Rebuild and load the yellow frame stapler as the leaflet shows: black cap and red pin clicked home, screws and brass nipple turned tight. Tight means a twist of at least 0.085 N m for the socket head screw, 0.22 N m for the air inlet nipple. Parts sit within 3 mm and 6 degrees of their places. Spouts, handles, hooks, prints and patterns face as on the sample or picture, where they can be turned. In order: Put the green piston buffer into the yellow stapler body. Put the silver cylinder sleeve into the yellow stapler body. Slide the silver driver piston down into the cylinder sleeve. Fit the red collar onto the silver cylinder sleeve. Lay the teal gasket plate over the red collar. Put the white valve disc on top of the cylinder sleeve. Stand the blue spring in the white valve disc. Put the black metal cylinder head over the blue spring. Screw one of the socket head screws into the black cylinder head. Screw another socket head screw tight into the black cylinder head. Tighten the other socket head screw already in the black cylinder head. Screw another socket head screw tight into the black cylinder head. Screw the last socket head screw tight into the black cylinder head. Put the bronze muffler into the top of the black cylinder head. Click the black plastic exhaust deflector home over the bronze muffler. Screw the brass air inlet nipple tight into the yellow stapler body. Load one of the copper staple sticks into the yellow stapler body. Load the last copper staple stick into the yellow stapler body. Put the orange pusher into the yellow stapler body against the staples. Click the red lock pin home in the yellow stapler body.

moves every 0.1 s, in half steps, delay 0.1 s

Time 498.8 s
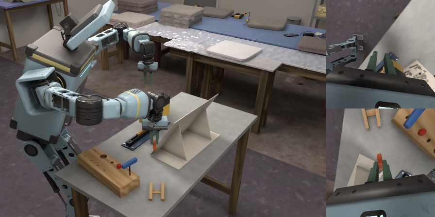C528 R493713581500600500401500488012e435644531 L480703718500600500598500482020e436643781

R477504525502462502500e500492502
R477504525500462502500e502494504
R479504525500462500500e504500504
R479506527500462500500
R481504527500462500500
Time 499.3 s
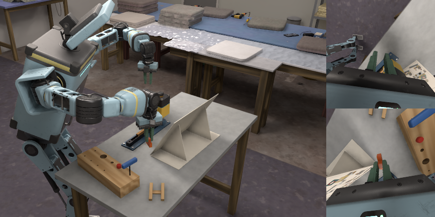C528 R486714588500600500411500454012e435643532 L480703718500600500598500482020e436642781

R483502525500466500500
R487502515500480500500
hold
R500500500500498500500
hold
